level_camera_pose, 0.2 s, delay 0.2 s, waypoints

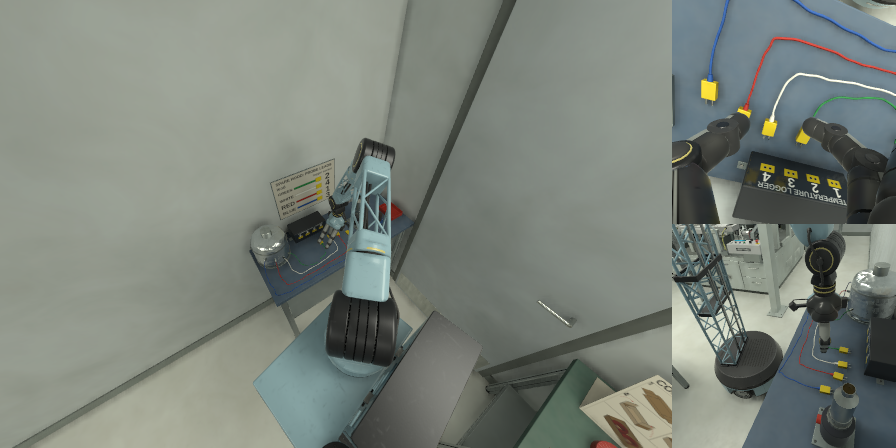R 3 1084 869, -3 100 3, -64 0 -76, 55, tips 0 -48 176, 30 124 158, 0 30 178, -30 124 158. Camera 1217, 0 75 66, 100 0 0
R501771467497600503436500424055t500500500i500500500m500500500r500500500

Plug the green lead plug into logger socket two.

R479782472496600504436500423041t500511500i500501499m500498500r500501499
